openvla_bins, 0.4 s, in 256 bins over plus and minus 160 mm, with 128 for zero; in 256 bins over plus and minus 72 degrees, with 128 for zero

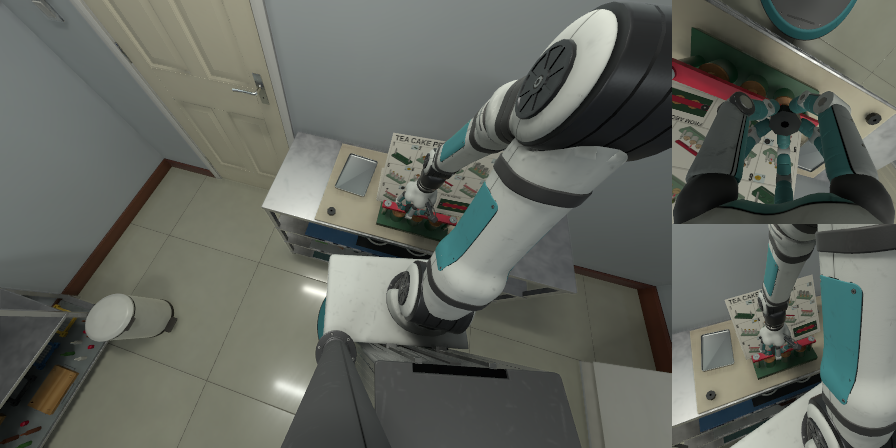R 273 -57 817, -1 40 92, -72 -64 27, 32, tips 0 -22 146, 23 -8 146, 15 20 146, -15 20 146, -22 -7 146. Base. Camera 919, 0 -40 -91

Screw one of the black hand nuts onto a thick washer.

195 122 100 127 118 106 28 128 128 128 129 130 129 127 128 128 128 128 128 127 127 129 128 128 128
